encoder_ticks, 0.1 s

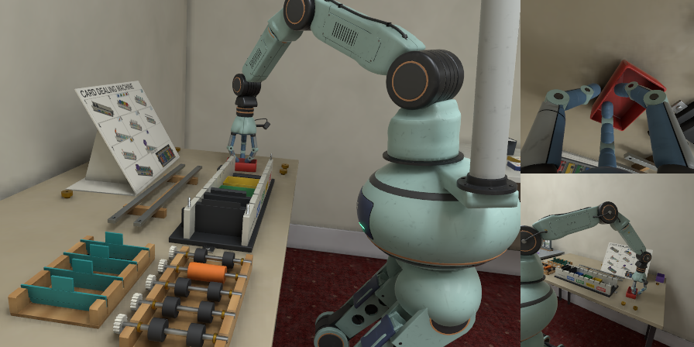R joints 44 55 74 8 45 -145, 416 -430 30, 0 0 -100, -10 99 -1, 23, tips 0 -19 146, 17 10 146, -17 10 147. Torso joints 267. Base. Camera 215 891 368, 10 -96 -28, -99 -12 7
2545,2673,2893,2139,2557,399,23,0,-19,146,17,10,146,-17,10,147,267,0,0,2048

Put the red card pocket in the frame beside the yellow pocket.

2545,2673,2893,2139,2557,399,21,0,-17,147,15,9,146,-14,8,147,267,0,0,2048
